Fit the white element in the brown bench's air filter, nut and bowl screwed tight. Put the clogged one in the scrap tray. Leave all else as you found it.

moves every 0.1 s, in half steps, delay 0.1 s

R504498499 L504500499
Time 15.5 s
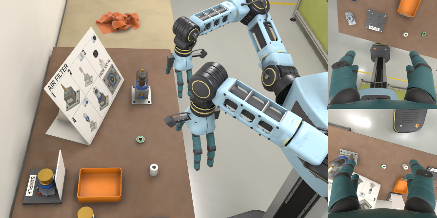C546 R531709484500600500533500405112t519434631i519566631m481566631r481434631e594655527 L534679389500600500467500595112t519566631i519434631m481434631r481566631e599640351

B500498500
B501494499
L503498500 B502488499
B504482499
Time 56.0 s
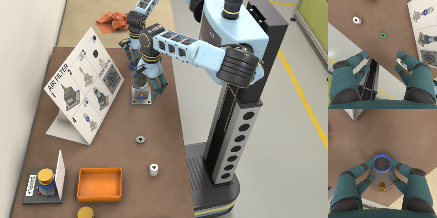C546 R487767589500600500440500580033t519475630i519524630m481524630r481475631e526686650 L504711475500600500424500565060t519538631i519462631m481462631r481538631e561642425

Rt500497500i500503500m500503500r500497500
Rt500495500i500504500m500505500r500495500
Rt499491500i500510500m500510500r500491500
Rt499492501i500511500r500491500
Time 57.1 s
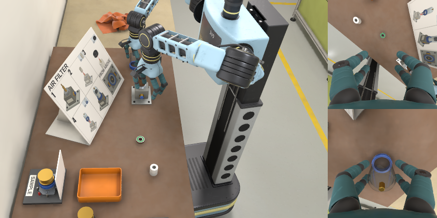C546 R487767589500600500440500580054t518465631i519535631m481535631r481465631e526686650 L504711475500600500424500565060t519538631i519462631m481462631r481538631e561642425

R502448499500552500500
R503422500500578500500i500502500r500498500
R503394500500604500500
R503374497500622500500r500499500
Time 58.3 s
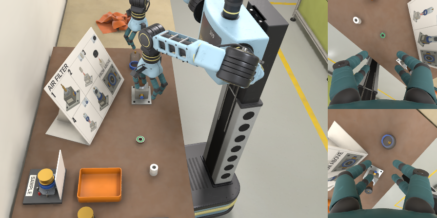C546 R490733569499600501592500540042t518470631i519529630m481528630r481471631e511676640 L504711475500600500424500565060t519538631i519462631m481462631r481538631e561642425

R535500347497642500500t500503500i500495500m500495500r500505500
R536506354497642500500t500499501i500501501m500501501r500499501e414470364
R530522379497640500500t500504499i500494499m500495499r500506499e436478382
R524540410497636500500t500503500i500499500m500499500r500501500
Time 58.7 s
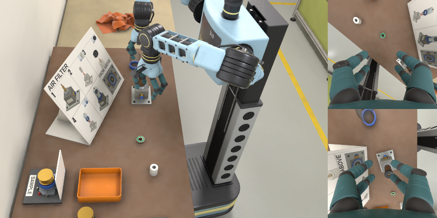C546 R495733546500600501593501464038t518472631i519526631m481526631r481474631e497670619 L504711475500600500424500565060t519538631i519462631m481462631r481538631e561642425

R515554446496622501500t500505499i500493499m500493499r500508499
R508562475496600501500t500499500i500501500m500501500r500499500
R504558492497568500500t500500501i500502501m500502501
R503552497t500499501i500503501m500503501
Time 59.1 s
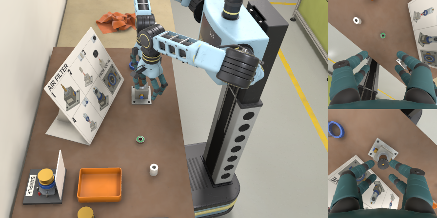C546 R497740537500600501557501418030t518476630i519522630m481522630r481479630e493671612 L504711474500600500424500565060t519538631i519462631m481462631r481538631e561642425

R502542499
R503536500
hold
R501512502498500501500
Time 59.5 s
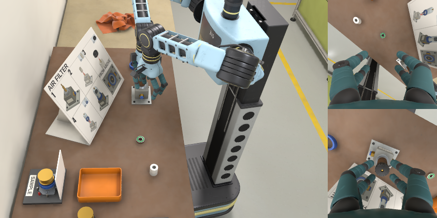C546 R497748537500600500543500410034t518475631i519525631m481525631r481476631e492675610 L504711475500600500424500565060t519538631i519462631m481462631r481538631e561642425

hold
hold
hold
Rt500501500i500499500m500499500
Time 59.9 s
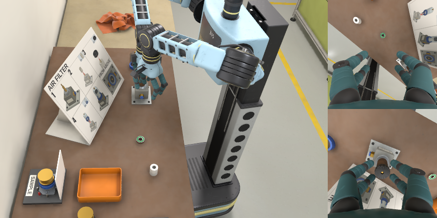C546 R497749537500600500543500410034t518475631i519525631m481525631r481476631e492675611 L504711475500600500424500565060t519538631i519462631m481462631r481538631e561642425

Rt500506498i500492498m500492498r500506499
Rt500505500i500495500m500495500r500504501
R503498500500498500500t500505500i500495500m500495500
Rt500504501i500497501m500497501r500503501
R503498500500496500500t500505499i500493498m500493498r500507498
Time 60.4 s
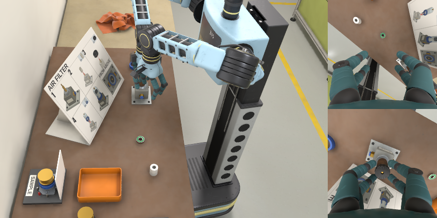C546 R497749537500600500544500410022t518481631i519519631m481519631r481480631e492675611 L504711475500600500424500565060t519538631i519462631m481462631r481538631e561642425

Rt500513495i500481492m500481492r500520492
R501500502500496500500t500505500i500495500m500496500r500505500
R501500502500494500500t500499501i500502501m500501501r500499501
R501498502500486500500t500507497i500489496m500487495r500512495
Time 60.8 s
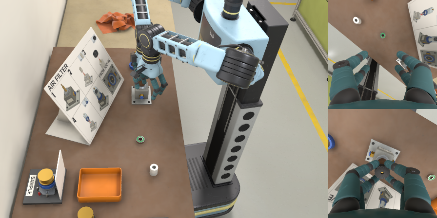C546 R497749537500600500546500411012t519486631i519513630m481515630r481485630e492675611 L504711475500600500424500565060t519538631i519462631m481462631r481538631e561642425

R503500500500446500500t500517491i500474486m500473486r500526486
R503500500500402500500t500521488i500468480m500468480r500532480e499498496
R501498502501368502500i500471481
R501498502500350503500t499516491i500473482m500472482r500529482
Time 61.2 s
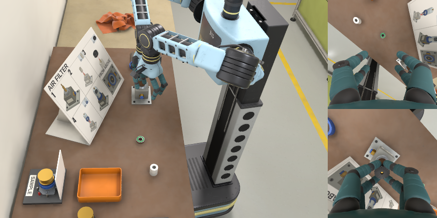C546 R497750536500600500572500430002t520491628i519509629m481510629r481489629e492676611 L504711475500600500424500565060t519538631i519462631m481462631r481538631e561642425

R501498502500344500500t499515492
R501498502500342500500e500496497
R501498502500342500500
R500496500500340500500
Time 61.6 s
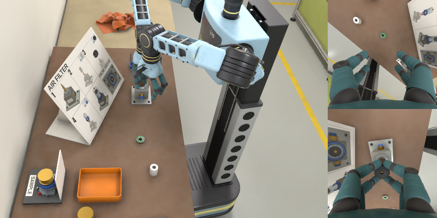C546 R497750537500600500598500518001t520492627i519509628m481509628r481489629e492675611 L504711475500600500424500565060t519538631i519462631m481462631r481538631e561642425

R500496500501340502500
R500498500500340503500
R502498499498340501500t498514493i500474483m500474483r500528483e500496497
R502498499500340500500
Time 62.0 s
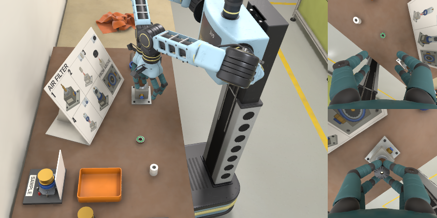C546 R497750537500600500548500587001t520492627i519509628m481509628r481489629e492676611 L504711475500600500424500565060t519538631i519462631m481462631r481538631e561642425

R502498499500342500500
R502498499500342500500
R502498499500342500500i500475484m500475484
R504498499498340501500e501498502
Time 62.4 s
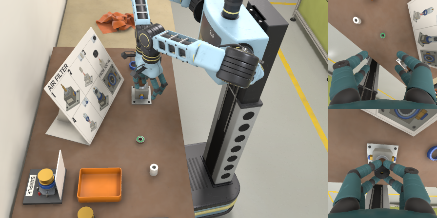C546 R497750537500600500464500593001t520492627i519509628m481509628r481489629e492676611 L504711475500600500424500565060t519538631i519462631m481462631r481538631e561642425

R504498499498340501500
R504498499500340500500
R504498499500340500500
R504498499500340500500e499498496
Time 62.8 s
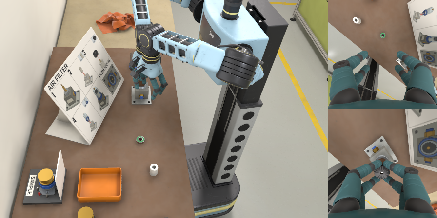C546 R497749537500600500405500532001t520492627i519509628m481509628r481489629e492675611 L504711475500600500424500565060t519538631i519462631m481462631r481538631e561642425

R504498499500340500500
R506498501500340500500
R506498501500342500500
R504498502500342500500
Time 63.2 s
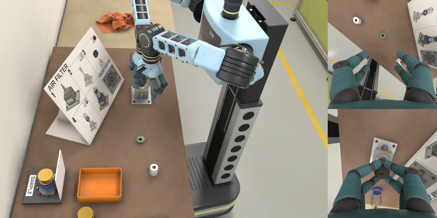C546 R497749537500600500415500447001t520492627i519509628m481509628r481489629e492675610 L504711475500600500424500565060t519538631i519462631m481462631r481538631e561642425

R504498502500342500500e500498497
R504498502500348500500t499513493r500527484
R504498502500390500500t499509496i500481490m500482490r500521489
R504498502500436500500t499498501i500497498m500497498r500506498
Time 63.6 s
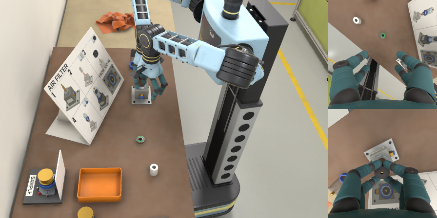C546 R497749536500600500473500404001t520492627i519509628m481509628r481489629e492675611 L504711475500600500424500565060t519538631i519462631m481462631r481538631e561642425

R503498503500474500500t499491503i500508502m500508502r500495502
R503498503500494500500t499487503i500512502m500512502r500490502
Rt499487503i500513503m500512503r500489502
R503500500500504500500t499489502i500513502m500513502r500488501
